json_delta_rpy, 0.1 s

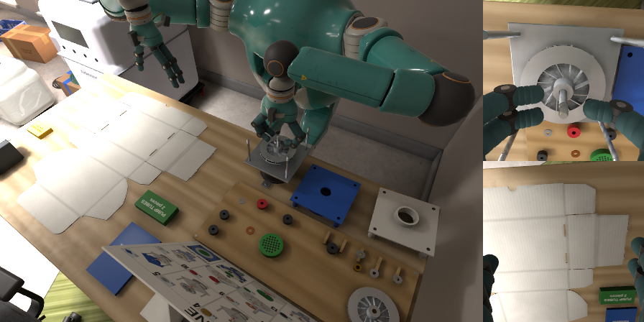R 439 -220 958, 0 0 -100, 0 100 0, 126, tips 0 -75 146, 12 74 147, -12 74 147. L 415 150 855, 0 0 -100, 0 100 0, 34, tips 0 26 130, 12 -25 131, -12 -25 131. Base. Camera 882 392 1406, -51 -40 -77, -55 83 -7

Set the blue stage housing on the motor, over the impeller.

{"left": {"position": {"x": -0.9, "y": -0.1, "z": 17.2}}}
